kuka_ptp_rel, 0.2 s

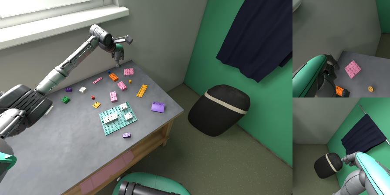R joints 65 110 -19 130 103 -76 32, 396 -339 377, 0 0 -100, 100 0 0, 96, tips 15 -12 123, 21 106 124, 4 106 125, -13 107 122, -28 104 102. L joints 66 41 -44 80 40 -72 33, 681 284 125, -1 -1 -100, -99 -14 1, 36, tips 15 -12 111, 15 -82 112, 6 -43 75, -10 -40 66, -21 -39 60. Torso joints 172. Base. Head 12 40. Camera 175 18 507, 59 16 -79, 20 -98 -5

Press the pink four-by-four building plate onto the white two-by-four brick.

R: PTP_REL {A1 0.04, A2 0.03, A3 -0.06, A4 0.00, A5 0.02, A6 0.03, A7 -0.03}
L: PTP_REL {A1 3.56, A2 -8.50, A3 -1.97, A4 -15.28, A5 -4.83, A6 4.62, A7 0.87}
